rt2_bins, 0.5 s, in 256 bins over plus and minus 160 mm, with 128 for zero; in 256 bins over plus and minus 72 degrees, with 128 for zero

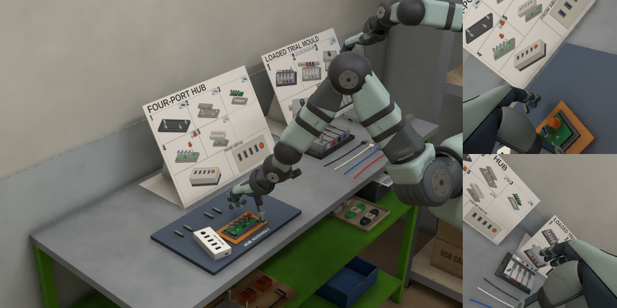R 481 38 342, 0 0 -100, 100 0 0, 81, tips 13 -10 103, 18 89 104, 3 90 105, -11 90 102. L 429 426 48, 2 -1 -100, -97 -24 -2, 81, tips 13 10 103, 20 -89 104, 5 -87 105, -8 -34 55. Camera -632 1223 938, 72 -50 -48, -57 -82 1

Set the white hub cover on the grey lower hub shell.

0 128 128 128 128 128 128 0 128 128 128 128 128 128 128 128 128 128 128 128 116 156 133 128 129 163 42 128 121 128 128 136 129 128 136 128 128 128 128
